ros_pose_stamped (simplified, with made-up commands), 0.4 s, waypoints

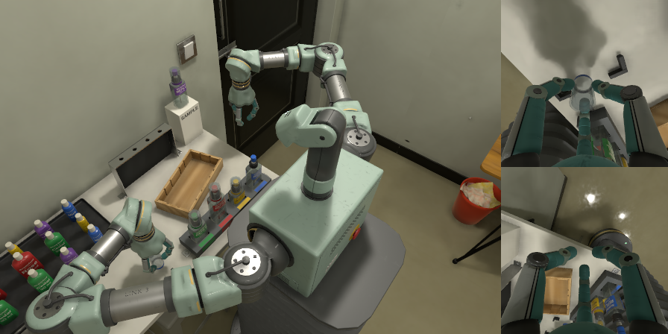R 503 -300 1031, 0 0 -100, -100 9 0, 28, tips 0 -22 147, 19 11 146, -19 11 147. L 367 259 952, 0 0 -100, 100 3 0, 30, tips 0 21 146, 22 -13 146, -20 -11 146. Base. Camera -177 450 1958, 42 -49 -77, -77 -64 -2
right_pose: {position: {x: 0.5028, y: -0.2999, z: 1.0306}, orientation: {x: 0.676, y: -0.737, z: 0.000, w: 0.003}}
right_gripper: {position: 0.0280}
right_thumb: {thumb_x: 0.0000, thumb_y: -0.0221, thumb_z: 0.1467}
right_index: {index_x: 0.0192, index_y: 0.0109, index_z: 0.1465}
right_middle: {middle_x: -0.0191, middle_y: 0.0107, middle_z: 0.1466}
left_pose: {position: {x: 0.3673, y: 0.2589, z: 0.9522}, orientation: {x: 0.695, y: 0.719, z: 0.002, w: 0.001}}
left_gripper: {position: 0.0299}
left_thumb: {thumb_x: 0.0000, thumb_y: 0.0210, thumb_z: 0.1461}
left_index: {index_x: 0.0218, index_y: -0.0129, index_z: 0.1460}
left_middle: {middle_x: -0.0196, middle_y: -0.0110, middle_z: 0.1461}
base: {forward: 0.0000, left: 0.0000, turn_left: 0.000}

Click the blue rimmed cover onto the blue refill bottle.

right_pose: {position: {x: 0.5024, y: -0.2999, z: 1.0308}, orientation: {x: 0.676, y: -0.737, z: -0.001, w: 0.002}}
right_gripper: {position: 0.0279}
right_index: {index_x: 0.0191, index_y: 0.0108, index_z: 0.1465}
right_middle: {middle_x: -0.0197, middle_y: 0.0106, middle_z: 0.1464}
left_pose: {position: {x: 0.3763, y: 0.2300, z: 1.0142}, orientation: {x: 0.695, y: 0.719, z: 0.001, w: 0.001}}
left_gripper: {position: 0.0148}
left_thumb: {thumb_x: 0.0000, thumb_y: 0.0126, thumb_z: 0.1429}
left_index: {index_x: 0.0105, index_y: -0.0061, index_z: 0.1415}
left_middle: {middle_x: -0.0094, middle_y: -0.0052, middle_z: 0.1415}
